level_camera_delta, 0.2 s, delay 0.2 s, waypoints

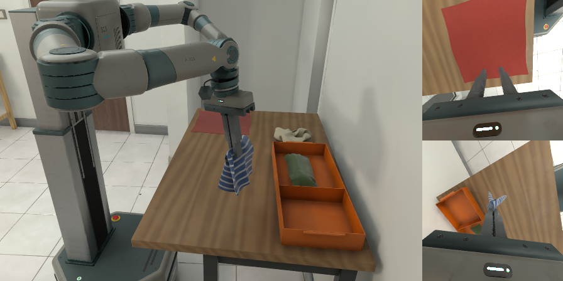R 63 419 769, 16 99 -2, -73 13 67, 3. L 61 543 1512, -1 100 -5, -99 0 14, 36. Base. Camera 625, 0 45 89, 100 1 0

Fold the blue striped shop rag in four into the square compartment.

R550500475491464492497 L499500499 B500500500
